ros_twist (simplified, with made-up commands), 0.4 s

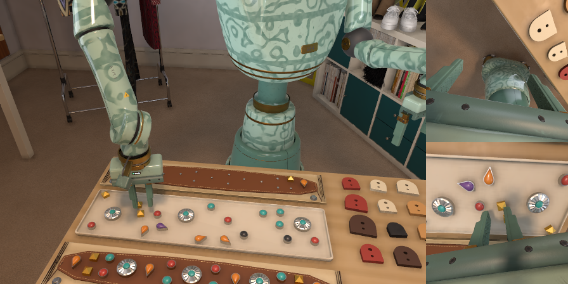R 243 -553 48, 0 -1 -100, -34 -94 1, 24. L 407 171 101, 0 0 -100, 0 -100 0, 110. Base. Camera 845 -683 628, -73 39 -57, 48 88 -1

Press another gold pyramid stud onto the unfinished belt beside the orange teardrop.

right_twist: {linear: {x: -0.005, y: -0.018, z: -0.010}, angular: {x: 0.01, y: 0.00, z: 0.02}}
right_gripper: {position: 0.024}
left_twist: {linear: {x: 0.000, y: 0.000, z: 0.000}, angular: {x: 0.00, y: 0.00, z: 0.00}}
left_gripper: {position: 0.110}
cmd_vel: {linear: {x: 0.000, y: 0.000}, angular: {z: 0.000}}
